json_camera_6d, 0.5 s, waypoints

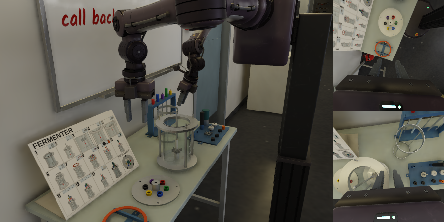R 72 -44 1329, -30 82 49, 50 -31 81, 26. L -93 22 840, 2 94 35, 97 7 -24, 40. Base. Camera 691, -2 -94 -34
{"right": {"position": [0.072, -0.044, 1.329], "rotation": [-0.814, -0.487, 0.317, 0.499, -0.307, 0.810], "gripper": 0.026}, "left": {"position": [-0.093, 0.022, 0.840], "rotation": [0.248, -0.339, 0.907, 0.969, 0.071, -0.238], "gripper": 0.040}, "base": [0.000, 0.000, 0.000]}

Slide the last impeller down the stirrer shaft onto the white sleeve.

{"right": {"position": [0.126, -0.021, 1.434], "rotation": [-0.797, -0.496, 0.344, 0.529, -0.298, 0.795], "gripper": 0.060}, "left": {"position": [-0.092, 0.022, 0.839], "rotation": [0.248, -0.339, 0.907, 0.969, 0.071, -0.238], "gripper": 0.040}, "base": [0.000, 0.000, 0.000]}
